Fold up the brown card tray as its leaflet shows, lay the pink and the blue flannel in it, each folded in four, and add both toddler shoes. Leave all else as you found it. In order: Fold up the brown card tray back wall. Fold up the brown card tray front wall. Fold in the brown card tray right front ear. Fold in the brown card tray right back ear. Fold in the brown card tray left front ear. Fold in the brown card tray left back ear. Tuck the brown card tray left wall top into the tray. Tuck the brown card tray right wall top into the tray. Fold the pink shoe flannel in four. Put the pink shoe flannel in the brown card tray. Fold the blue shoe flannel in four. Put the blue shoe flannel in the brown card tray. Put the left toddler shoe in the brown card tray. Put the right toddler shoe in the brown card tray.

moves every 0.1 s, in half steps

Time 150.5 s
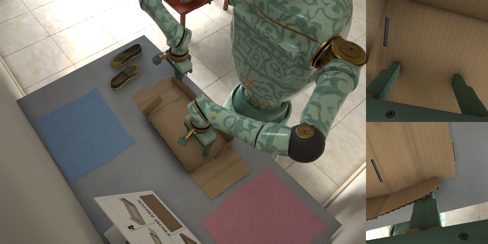C558 R500728438501600498442502582000e467666503 L519732370500600500442500581080e576653331

R473500476498500499500
R476498472498500499500
R482498468
R483498467498500499500
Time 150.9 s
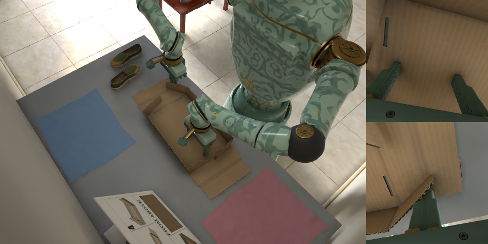C558 R496728432501600498442503582000e467666500 L519732370500600500442500581080e576653331

R488498466
R491496466498500499500
R497496465498500499500
R500498464
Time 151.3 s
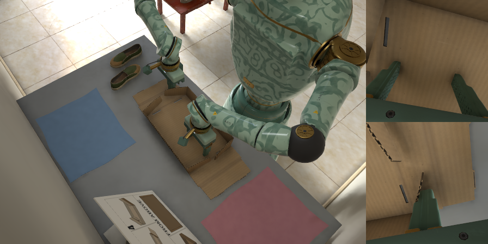C558 R494727425502600497442504582000e467666495 L519732370500600500442500581080e576653331

R504498465498500499500
R508498466497500498500
R512498469
R516500469
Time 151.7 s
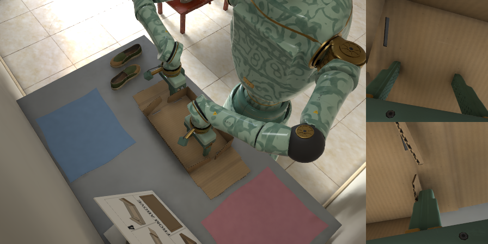C558 R496726418503600496442506582000e467666488 L519732370500600500442500581080e576653331

R516500472497500500500
R519500475
R523500477498500499500
R524500478498500499500
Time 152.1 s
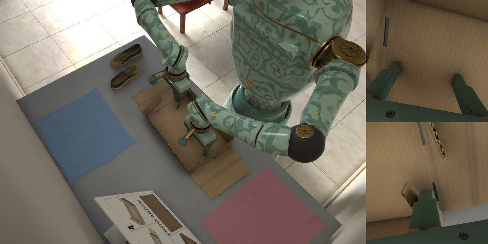C558 R501726413504600494442507581000e468667482 L519732370500600500442500581080e576653331

R527500481497500498500
R531502486
R533502490
R529500492
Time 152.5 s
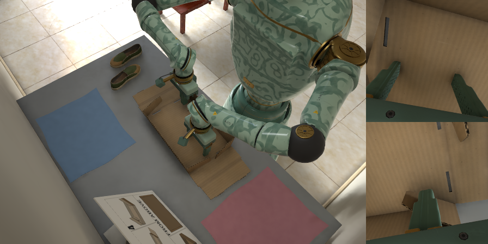C558 R508726410504600493442508581000e469668477 L519732370500600500442500581080e576653331

R518500496
hold
hold
hold
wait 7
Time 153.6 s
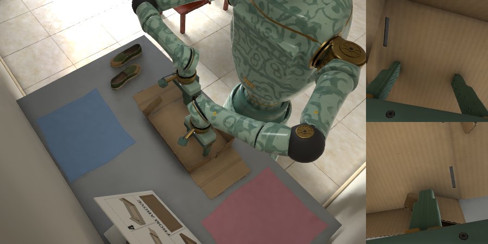C558 R509726410504600493442508581000e469669476 L519732370500600500442500581080e576653331

R488500493
R473500486
R457496477502500501500e500496497
R445492473505500504500
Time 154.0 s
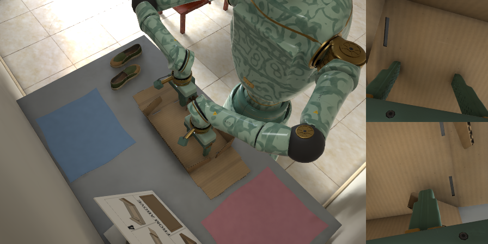C558 R504726408504600494442508581000e469668476 L519732370500600500442500581080e576653331

R447482474509500505500
R455472480511500506500
R470458497508500506500
R486448515502500504500
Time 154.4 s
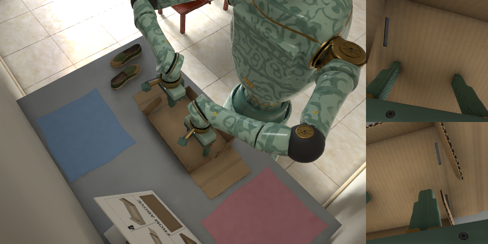C558 R495720404500600500442500582000e469661472 L519732370500600500442500581080e576653331

R493460535496500499500
R492480550492500494500
R488496559490500493500
R487500560489500491500
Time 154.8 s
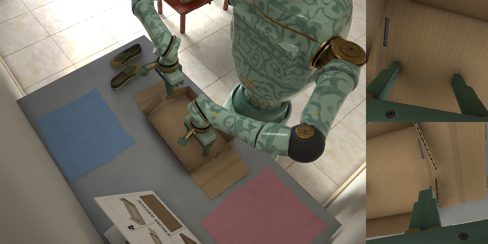C558 R493714414503600495442506581000e467659485 L519732370500600500442500581080e576653331

R490500563489500491500
R491502561489500491500
R491510561490500490500
R491518558490500490500
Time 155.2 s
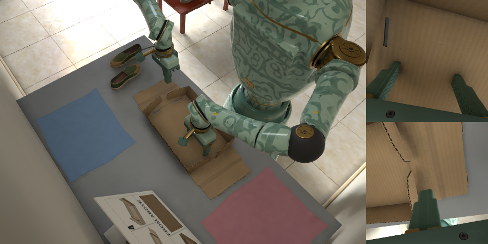C558 R491715427509599486443517580000e467662505 L519732370500600500442500581080e576653331

R494526554489500491500
R495532552489500491500
R497536553489500491500
R497534550489500491500
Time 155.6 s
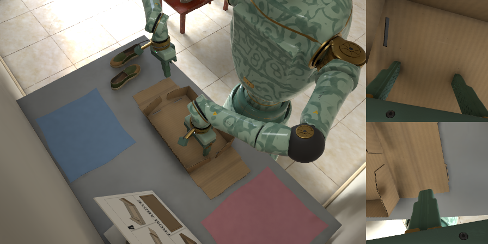C558 R490721439516596477444527578000e473665523 L519732370500600500442500581080e576653331

R497526540490500493500
R498520529492500494500
R499512514
R499504504
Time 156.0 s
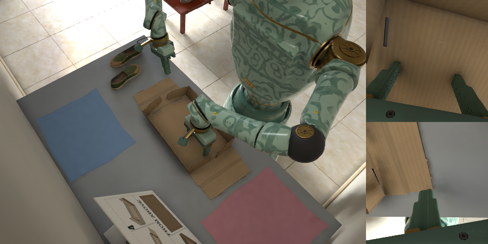C558 R490726446519594472446534577000e478665533 L519732370500600500442500581080e576653331

hold
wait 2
L501510498
L503508500
L503506500
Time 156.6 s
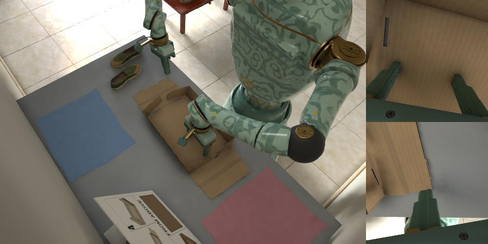C558 R490726446520594472446534577000e478665533 L519732370500600500442500581080e576653331

hold
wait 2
B498500500
B496500500
B494500500
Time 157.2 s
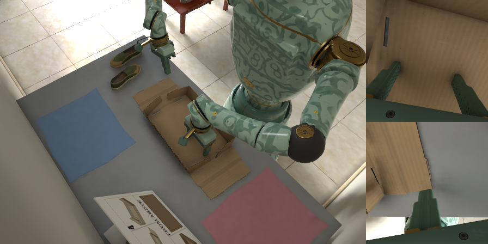C558 R491726446520594472446534577000e478665533 L519731370500600500442500581080e577653331

B492500500
B490500500
B489500500
B488500500
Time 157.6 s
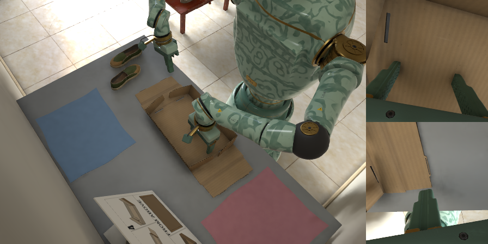C558 R494726449520594472446534577000e481665536 L522732372500600500441500581080e580653334

B486500500
B485500500
B484500500
B484500500
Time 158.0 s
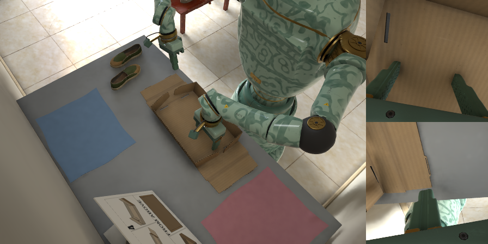C558 R499726452520594472446534577000e486665540 L527732376500600500441500581080e585653337

B484500500
B484500500
B483500500
B484500500
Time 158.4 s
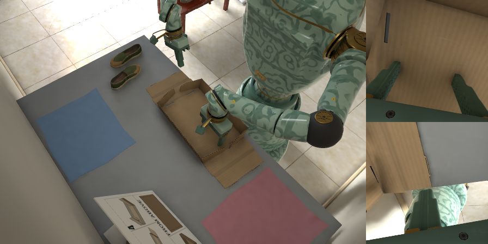C558 R504726457520594472446534577000e492665544 L533732380500600500441500581080e590653342

B485500500
B486500500
B487500500
B489500500
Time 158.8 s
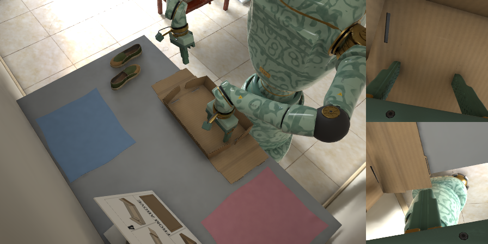C558 R509726460520594472446534577000e497665547 L537732384500600500441500581080e595653345

B491500500
B492500500
B494500501
B496500501
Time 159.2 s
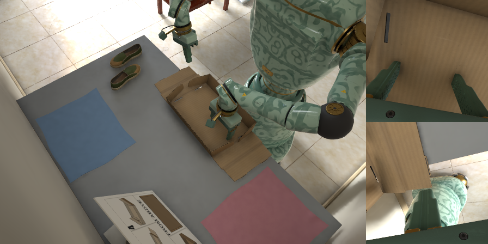C558 R512726462520594472446534577000e499665549 L540732386500600500441500581080e598653347

hold
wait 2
L500502500500500500500
L500510500
L500516500
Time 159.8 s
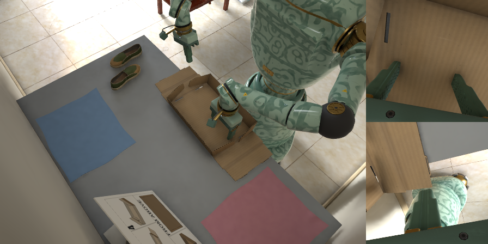C558 R512726462520594472445534577000e499665549 L541732386500600500441500581080e598653348

L500518500
L500520500
hold
L501518498
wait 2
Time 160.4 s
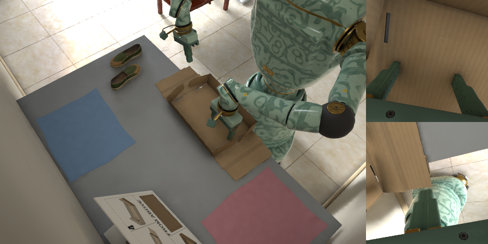C558 R512726462520594472445534577000e499665549 L541732386500600500441500581080e598653348

R497504498500500500530
R494510495 L500518500
R493516492
R492520491
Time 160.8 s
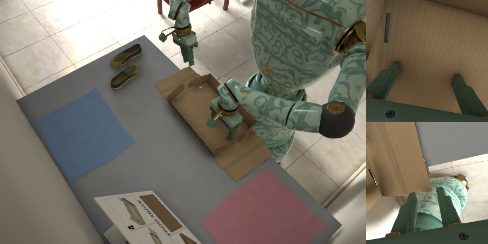C558 R511728461520594472445534577030e499666549 L541732386500600500441500581080e598653348

R492522491
R493522490 L500516500
R497522490
R503522492
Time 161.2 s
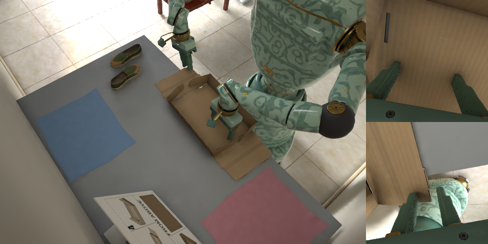C558 R511733460520594472445534577030e498668546 L541732386500600500441500581080e598653348

R502518494
R502514494
hold
L500518500
R501514496
hold
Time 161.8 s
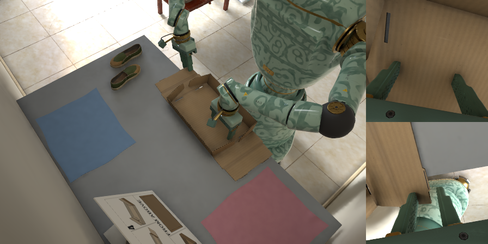C558 R511734459520594471445535576030e498669546 L541732386500600499441500581080e598653348

hold
R502514494
R503514492
R498502499500500500500
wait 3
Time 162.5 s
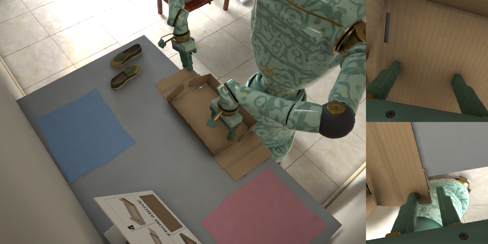C558 R511733459520594471445535576030e498669546 L541732386500600499441500581080e598653347

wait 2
R500498497
R501494496
R500488497
R500484497
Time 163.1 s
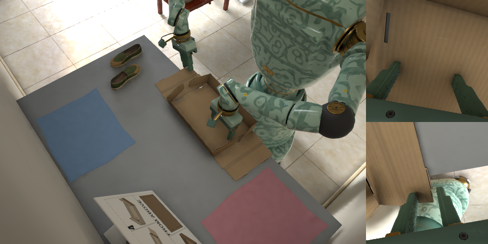C558 R511732459520594471445535576030e498669546 L541732386500600499441500581080e598653348

R500480497
R501476496
R502476497
R504476495
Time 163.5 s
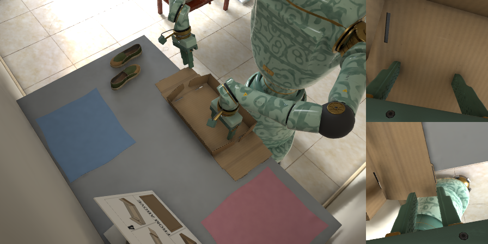C558 R511727458520594471445535576030e498667546 L541732386500600499441500581080e598653348

R503474492
R506472489
R506474489
R506474489
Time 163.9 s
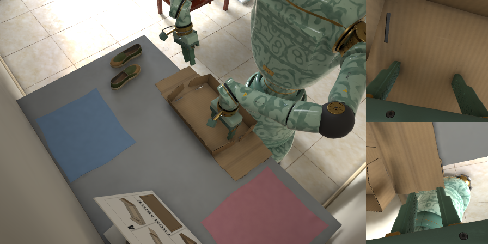C558 R513722457520594471445535576030e497666545 L541732386500600499441500581080e598653348

R507476488
R507478488
R507480488
R508482486
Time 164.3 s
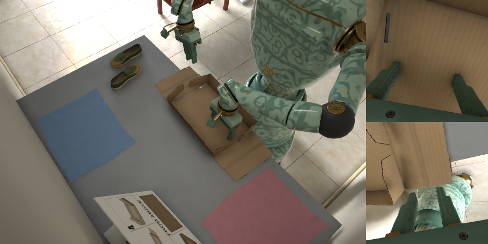C558 R514717454520594471445535576030e496665542 L541732386500600499441500581080e598653348

R508482486
R508482486
hold
R501498496
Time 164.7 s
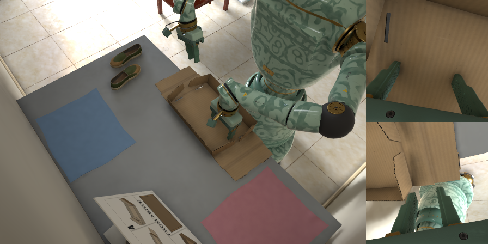C558 R516713452520594471445535576030e494664539 L541732386500600499441500581080e598653348

hold
hold
R498508503501500498530
R494516508
R489526511
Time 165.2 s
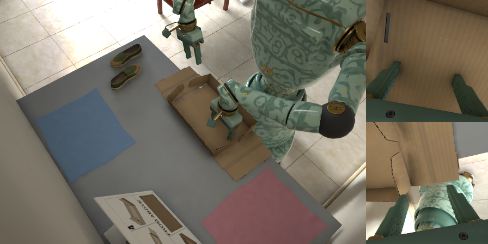C558 R516715453520594472446535576060e495664540 L541732386500600499441500581080e598653348

R487534513
R486536515
R488536516502500501500
R491538511
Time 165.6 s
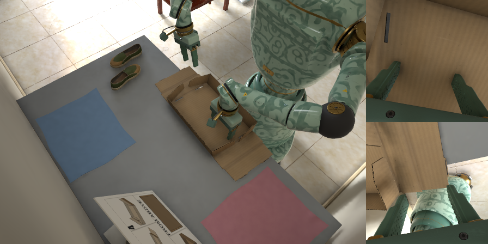C558 R513722456520594472445534576060e496666543 L541732386500600499441500581080e598653348

R495540504
R500540497
R502538494
R502532494
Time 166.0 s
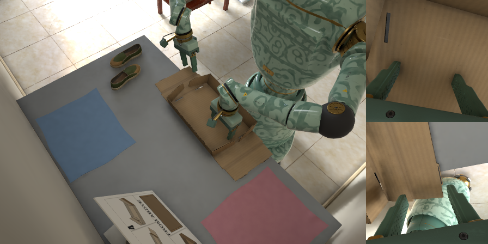C558 R513730456520594472445534576060e497669543 L541732386500600500441500581080e598653348

R501522496
R500512497
hold
hold
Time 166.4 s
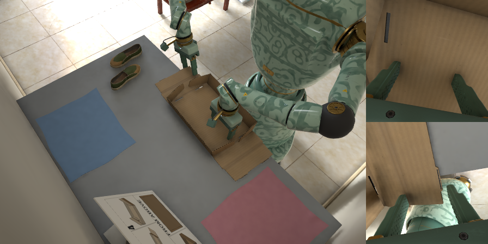C558 R513733456520594472445534576060e497671542 L541732386500600499441500581080e598653348

hold
R501502498
R502502497
R504502495
R504502495
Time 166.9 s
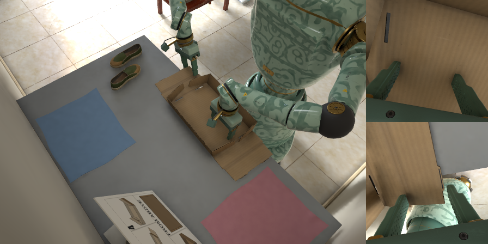C558 R514734455520594472445534576060e497671542 L541732386500600499441500581080e598653348

hold
R501500496
R502500494
R502500494
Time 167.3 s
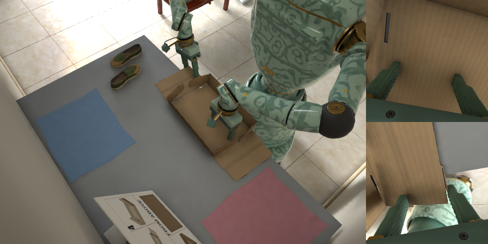C558 R515734454520594472445534576060e496671541 L541732386500600499441500581080e598653348

R501500496
R501500496
R501500496
R498500499
hold
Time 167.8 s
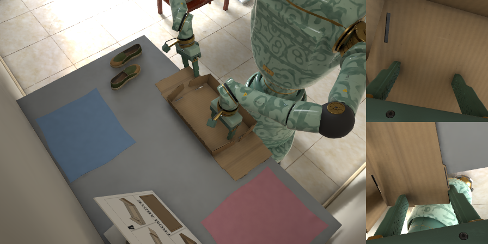C558 R515734454520594472445534577060e496672540 L541732386500600499441500581080e598653348

hold
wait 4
R500498497
R501492498
R501488498
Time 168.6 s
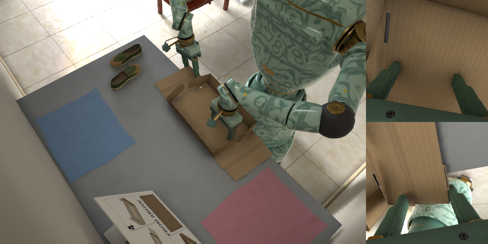C558 R515732454520594472445534577060e496671540 L541732386500600499441500581080e598653348

R500486497
R501480496
R501476496
R502474494
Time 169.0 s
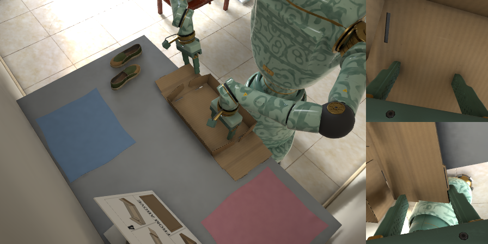C558 R515728454520594472445534577060e496670540 L541732386500600499441500581080e598653348

R503474492
R505474491
R506472489
R506472489
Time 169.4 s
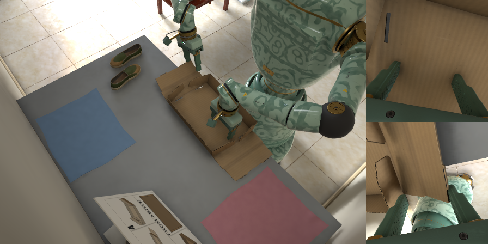C558 R516722452520594472445534577060e495668539 L541732386500600499441500581080e598653348

R509474489
R509478489
R509478489
R508478486
